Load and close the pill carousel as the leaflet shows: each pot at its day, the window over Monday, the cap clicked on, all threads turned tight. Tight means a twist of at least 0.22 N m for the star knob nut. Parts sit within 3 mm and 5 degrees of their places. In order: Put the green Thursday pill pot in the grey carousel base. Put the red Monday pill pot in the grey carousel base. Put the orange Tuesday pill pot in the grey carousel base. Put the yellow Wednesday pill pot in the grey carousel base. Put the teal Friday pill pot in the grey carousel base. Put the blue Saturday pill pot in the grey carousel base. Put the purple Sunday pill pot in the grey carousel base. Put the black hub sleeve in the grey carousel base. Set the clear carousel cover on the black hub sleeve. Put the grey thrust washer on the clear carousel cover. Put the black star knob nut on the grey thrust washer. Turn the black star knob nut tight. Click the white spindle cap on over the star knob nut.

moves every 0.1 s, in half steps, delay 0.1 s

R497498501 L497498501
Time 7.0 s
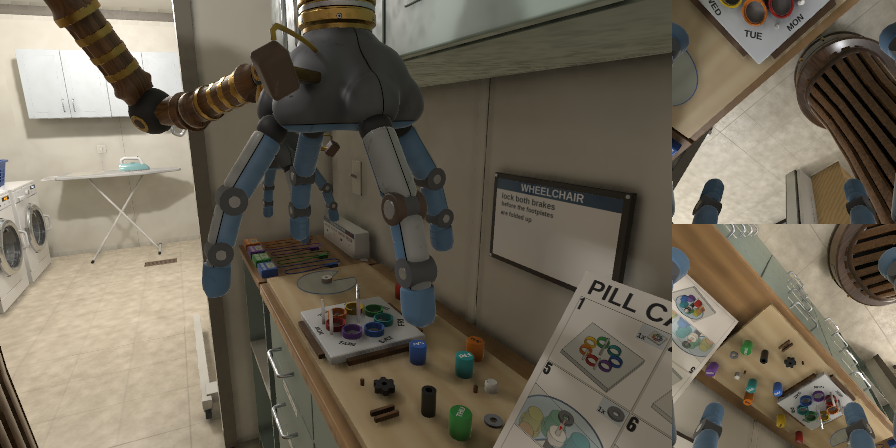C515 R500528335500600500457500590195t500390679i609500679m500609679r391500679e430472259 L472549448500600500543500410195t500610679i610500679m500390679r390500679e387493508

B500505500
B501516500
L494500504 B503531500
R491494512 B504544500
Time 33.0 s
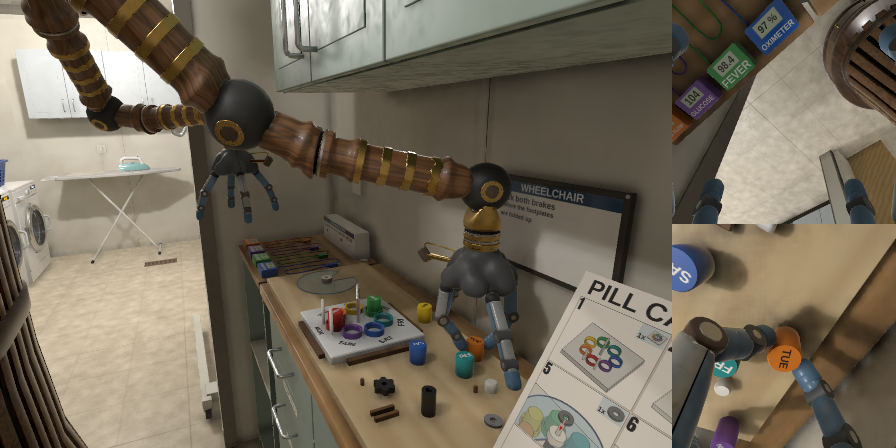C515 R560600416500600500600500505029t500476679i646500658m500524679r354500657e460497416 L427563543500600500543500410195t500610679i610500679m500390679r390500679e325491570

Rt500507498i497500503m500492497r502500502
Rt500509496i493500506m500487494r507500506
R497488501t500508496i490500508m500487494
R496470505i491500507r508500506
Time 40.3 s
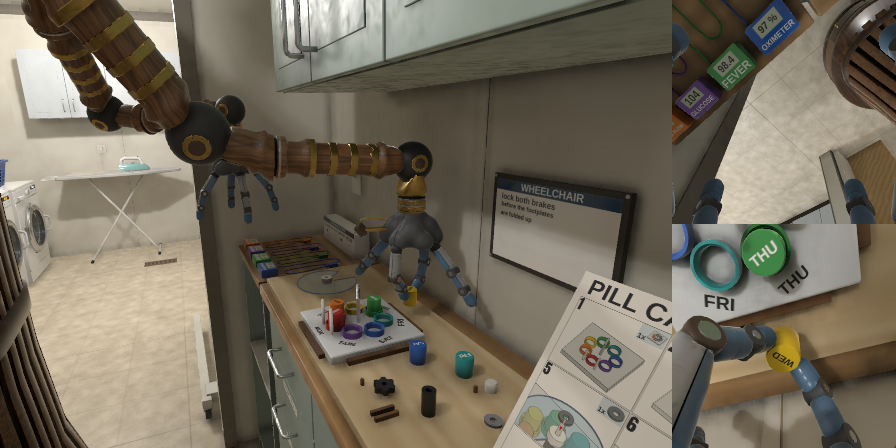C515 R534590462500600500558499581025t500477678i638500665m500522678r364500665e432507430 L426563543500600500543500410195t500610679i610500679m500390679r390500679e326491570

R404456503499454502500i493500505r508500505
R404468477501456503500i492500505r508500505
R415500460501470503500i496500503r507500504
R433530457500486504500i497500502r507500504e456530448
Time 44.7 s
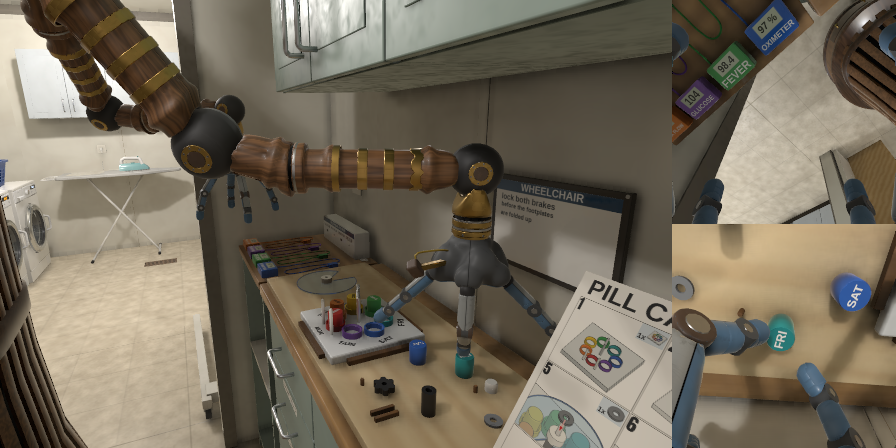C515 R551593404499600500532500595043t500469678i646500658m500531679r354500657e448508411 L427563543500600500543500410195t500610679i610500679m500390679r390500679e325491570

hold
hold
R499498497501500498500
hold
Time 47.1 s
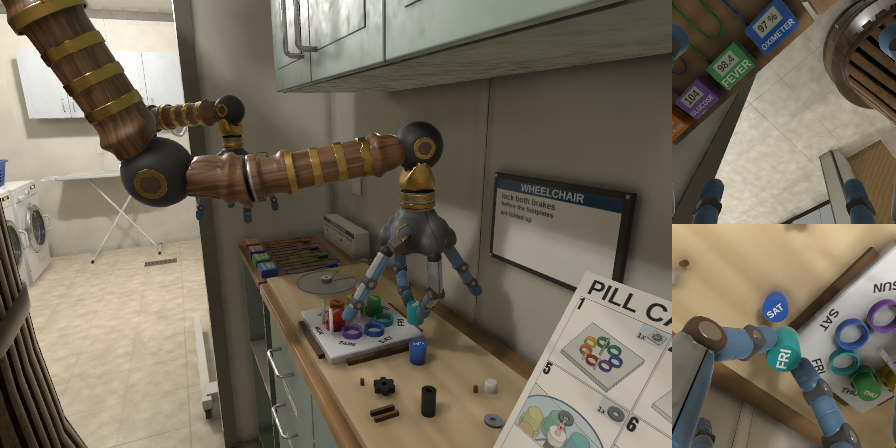C515 R530582423500600500456500590025t500477678i630500671m500522678r370500671e427519408 L426563543500600500543500410195t500610679i610500679m500390679r390500679e326491570

R455488575501438503500i499500500r502500501
R462498575501438503500i497500502r504500502
R471522564502440501500i495500503r505500503
R482544547502448501500
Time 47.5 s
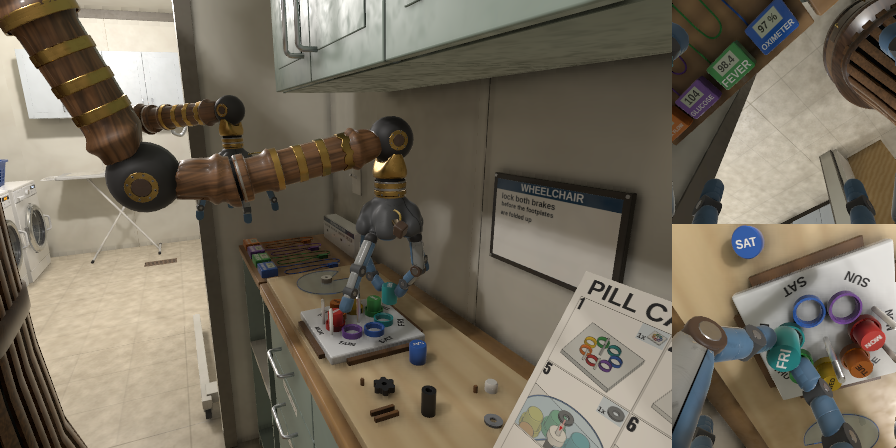C515 R522582440500600500420500560025t500477678i627500672m500522678r374500673e423520407 L426563543500600500543500410195t500610679i610500679m500390679r390500679e326491570

R490546524502468501500r504500502
R496536509
R497520501i498500501
Rr503500501
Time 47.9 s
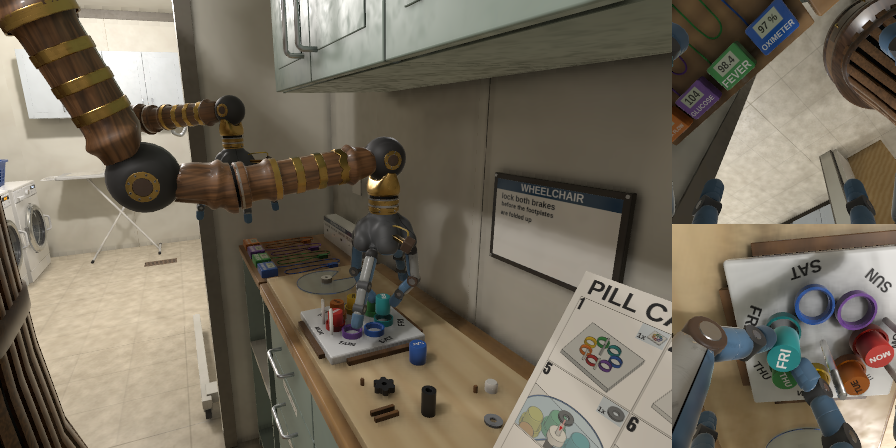C515 R521590443499600500412499548025t500477678i624500674m500522678r378500675e423520407 L427563543500600500543500410195t500610679i610500679m500390679r390500679e326491570

hold
Ri498500501r503500501
R500500496m499490495r504500501
R501510496
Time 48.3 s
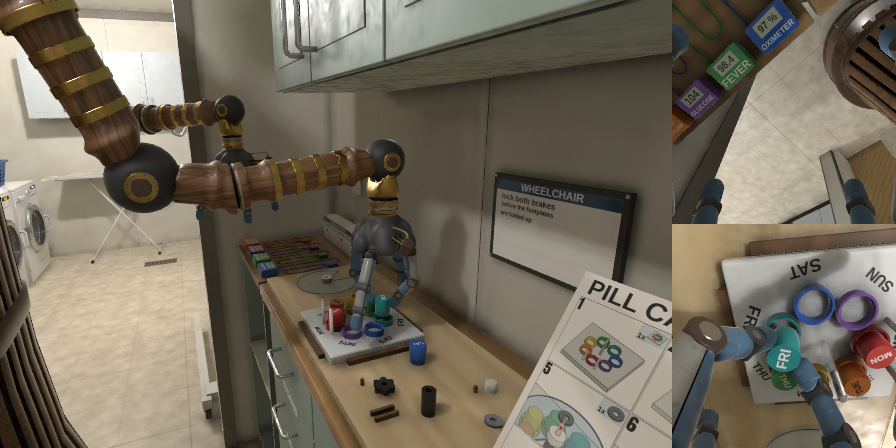C515 R521590443500600500412500548025t500477678i622500675m500522678r383500676e423520407 L426563543500600500543500410195t500610679i610500679m500390679r390500679e326491570

R501518496
R501518498
R499516497t500506497i499500500m500492496
R499512497t500502499m500497499
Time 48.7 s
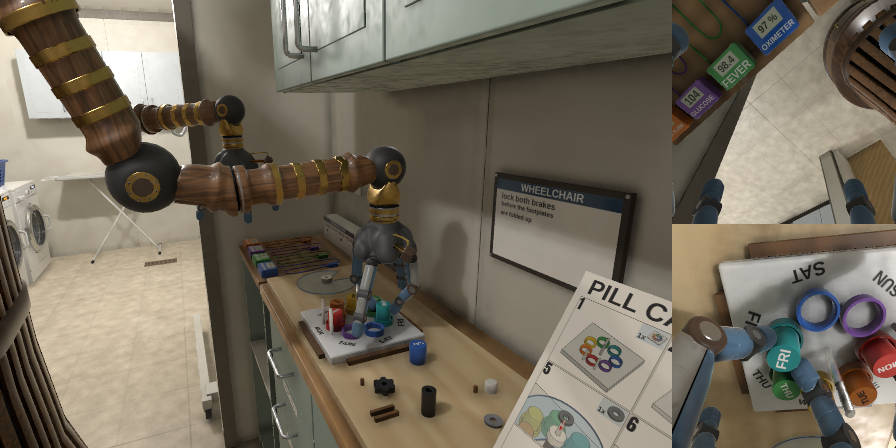C515 R521594444499600500412499548026t500477678i621500675m500522678r385500677e423520407 L426563543500600500543500410195t500610679i610500679m500390679r390500679e326491570

R499508497t500499500i501500500m500501500
Rt500499500m500501500
Rt500498500m500502500
Rt500497500i499500500m500502500
Rt500497500i501500499m500503500r498500499
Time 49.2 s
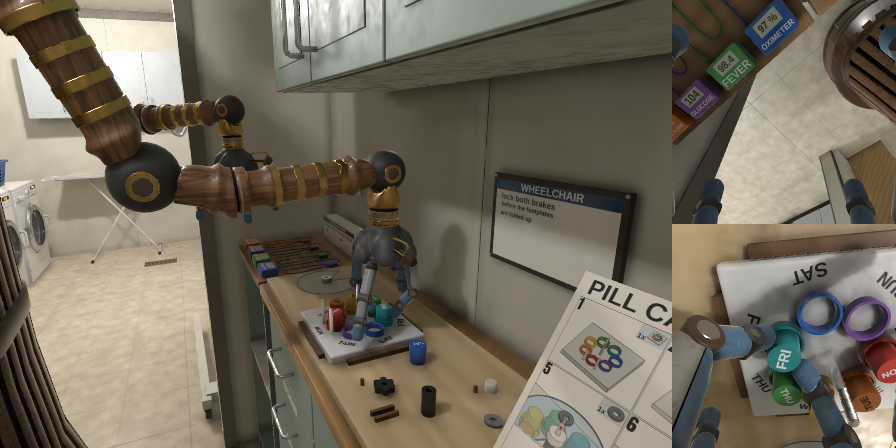C515 R521596444500600500412500548030t500475679i622500675m500524679r385500677e423520407 L426563543500600500543500410195t500610679i610500679m500390679r390500679e326491570

R499496497i507500496r491500496
R499478497i514500491m500502500r481500490
R502460494500498500500t500498500i517500488m500503500r482500490
R522458476t500496500i515500489m500504500r484500489
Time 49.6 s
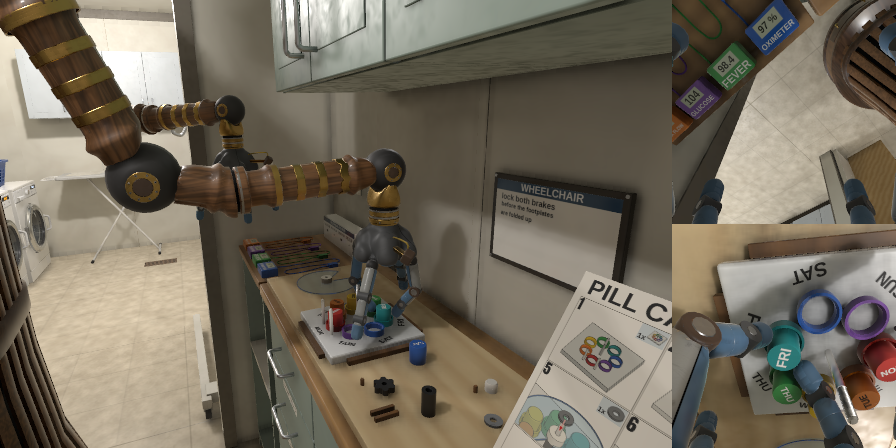C515 R521593444500600500412500548035t500472679i631500670m500527679r372500671e423520407 L426563543500600500543500410195t500610679i610500679m500390679r390500679e326491570

R544466455500496500500i511500491r487500490e534484518
R552490433500494500500i506500494r490500492
R548516416500494500500
R532526407498494499500i503500497m500501500r497500498
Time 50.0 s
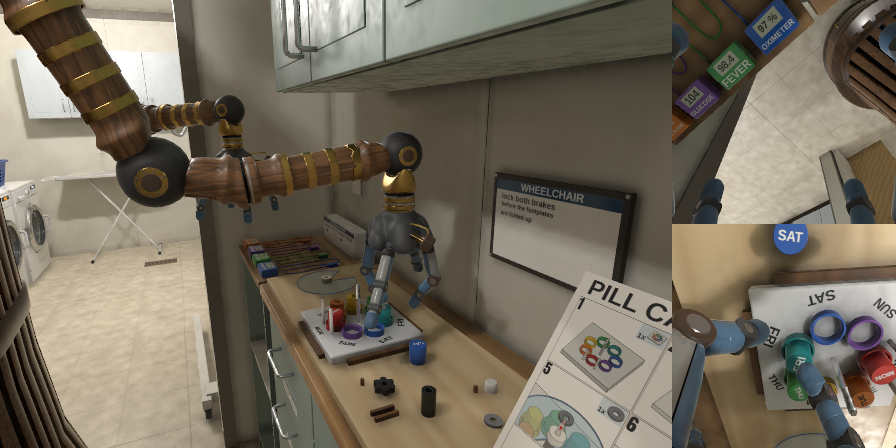C515 R531588433500600500411500545042t500469679i641500662m500531679r356500659e430518407 L426563543500600500543500410195t500610679i610500679m500390679r390500679e326491570

R514522411i503500497r498500499
R499514431501498498500i506500495
R492510454501498498500
R496504477i504500497
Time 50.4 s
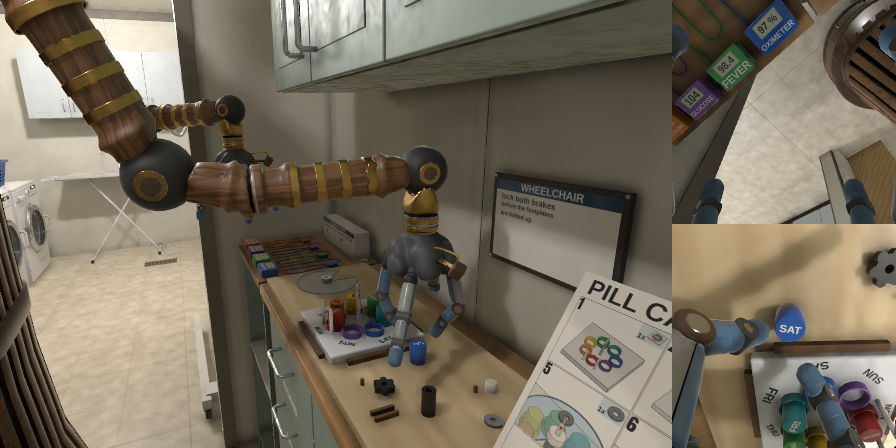C515 R534593416500600501409499542043t500468679i641500662m500531679r355500658e430519402 L426563543500600500543500410195t500610679i610500679m500390679r390500679e325491570

Ri503500497r499500499
hold
hold
R497516497
